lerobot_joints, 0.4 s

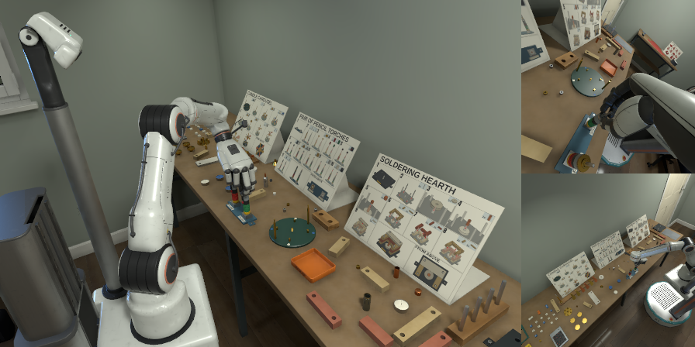R joints -61 30 82 -64 118 101, 405 409 134, 0 1 -100, 24 -97 -1, 9, tips 20 51 176, 34 83 178, 8 80 177, -14 61 80, -31 59 72. Torso joints 457. Base. Camera 153 -734 827, 24 85 -48, 95 -30 -7
{"j1.pos": -61.2, "j2.pos": 29.8, "j3.pos": 82.3, "j4.pos": -63.9, "j5.pos": 118.0, "j6.pos": 100.9, "grip.pos": 7, "thumb_x.pos": 19.8, "thumb_y.pos": 51.1, "thumb_z.pos": 175.8, "index_x.pos": 33.7, "index_y.pos": 83.3, "index_z.pos": 177.6, "middle_x.pos": 8.3, "middle_y.pos": 79.5, "middle_z.pos": 176.5, "ring_x.pos": -14.3, "ring_y.pos": 61.1, "ring_z.pos": 79.6, "little_x.pos": -31.0, "little_y.pos": 59.0, "little_z.pos": 72.3, "t1.pos": 457.1, "forward.pos": 0.0, "left.pos": 0.0, "turn_left.pos": 0.0}

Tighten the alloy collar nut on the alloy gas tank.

{"j1.pos": -64.6, "j2.pos": 16.9, "j3.pos": 102.2, "j4.pos": -63.7, "j5.pos": 86.8, "j6.pos": 90.8, "grip.pos": 22, "thumb_x.pos": 20.7, "thumb_y.pos": 40.5, "thumb_z.pos": 176.1, "index_x.pos": 32.9, "index_y.pos": 94.5, "index_z.pos": 178.0, "middle_x.pos": 9.0, "middle_y.pos": 94.0, "middle_z.pos": 177.4, "ring_x.pos": -14.3, "ring_y.pos": 60.0, "ring_z.pos": 84.7, "little_x.pos": -30.1, "little_y.pos": 55.4, "little_z.pos": 78.0, "t1.pos": 456.8, "forward.pos": 0.2, "left.pos": -0.1, "turn_left.pos": 0.0}
